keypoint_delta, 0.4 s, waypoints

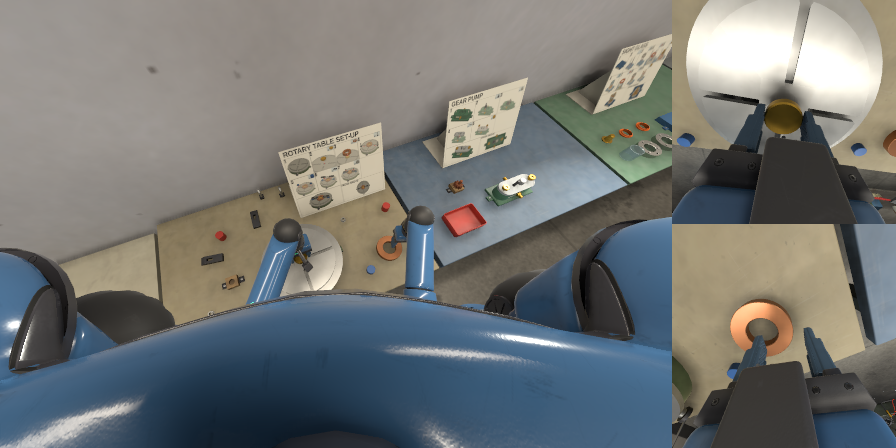R 259 836 307, 0 100 0, 100 0 5, 55. L -131 789 241, 0 100 0, 92 0 38, 52. Base. Camera 899, 0 91 42, 100 0 0

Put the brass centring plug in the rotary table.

R501507500499501500499501500 L500508499491500495509500503 B500500499
